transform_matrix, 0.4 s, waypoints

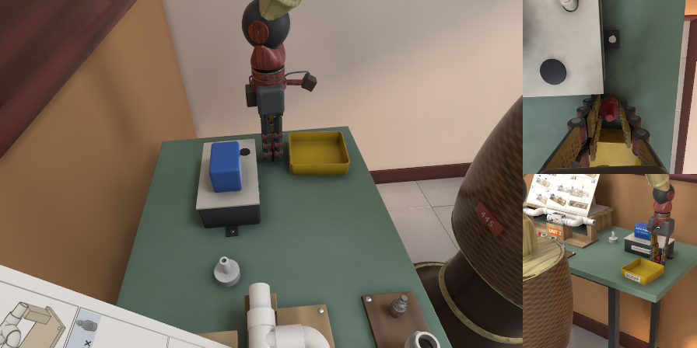R 562 -258 27, -1 0 -100, -5 -100 0, 25. Camera 623 277 474, -4 -71 -70, -99 11 -5
matrix: 0.999 -0.050 -0.008 0.562 -0.050 -0.999 -0.001 -0.258 -0.008 0.002 -1.000 0.027; gripper: 0.025

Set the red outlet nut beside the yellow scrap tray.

matrix: 0.999 -0.050 -0.003 0.562 -0.050 -0.999 -0.001 -0.258 -0.003 0.001 -1.000 0.026; gripper: 0.000
